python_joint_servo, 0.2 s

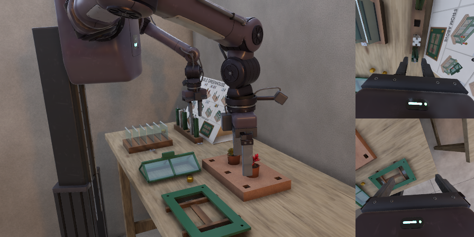R joints 106 64 -123 115 -70 -1 136, 407 -295 1082, 0 0 -100, 4 -100 0, 110. L joints 79 95 -113 99 -56 -4 26, 299 522 980, 0 0 -100, 91 40 0, 36. Torso joints 930. Base. Camera 308 -1023 1391, -6 96 -27, 100 4 -7
right.servo_j([1.856, 1.122, -2.145, 2.009, -1.226, -0.024, 2.376])
right.gripper.move(0.110)
left.servo_j([1.378, 1.662, -1.976, 1.723, -0.975, -0.069, 0.452])
left.gripper.move(0.036)
torso.move(0.930)
base.move(0.000, 0.000, 0.000)

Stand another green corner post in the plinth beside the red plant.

right.servo_j([1.856, 1.123, -2.145, 2.010, -1.226, -0.024, 2.376])
left.servo_j([1.324, 1.605, -2.020, 1.668, -0.871, -0.057, 0.455])
